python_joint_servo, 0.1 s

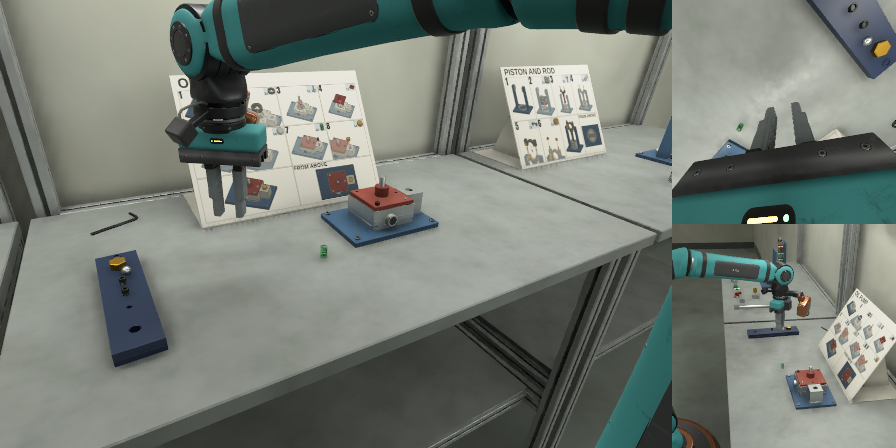R joints 1 -5 107 -1 78 52, 601 -16 119, 0 -1 -100, 80 60 0, 22. Camera 120 297 375, 59 -67 -45, -74 -67 3
arm.servo_j([0.026, -0.089, 1.873, -0.009, 1.354, 0.905])
arm.gripper.move(0.022)

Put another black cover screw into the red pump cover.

arm.servo_j([-0.101, -0.053, 1.857, 0.004, 1.329, 0.662])
